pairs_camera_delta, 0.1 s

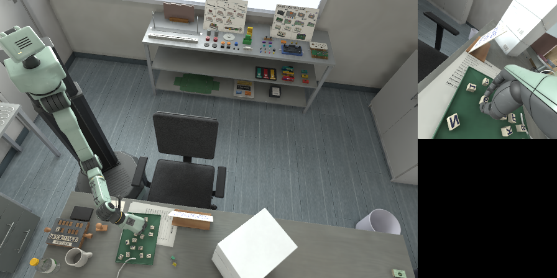R -389 489 1411, -5 54 84, 96 25 -10, 6, tips 19 39 148, 21 75 149, 8 52 81, -13 49 72. Base. Camera 1500, 5 -55 -84

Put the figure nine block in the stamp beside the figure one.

position x=-5 y=-15 z=-24 rotation rx=-0.1 ry=+0.7 rz=+1.0 grip=-6 thumb thumb_x=+1 thumb_y=+10 thumb_z=-3 index index_x=+1 index_y=-11 index_z=-3 middle middle_x=+0 middle_y=+0 middle_z=-3 ring ring_x=+0 ring_y=+1 ring_z=-3 | base forward=+0 left=+0 turn_left=+0.0
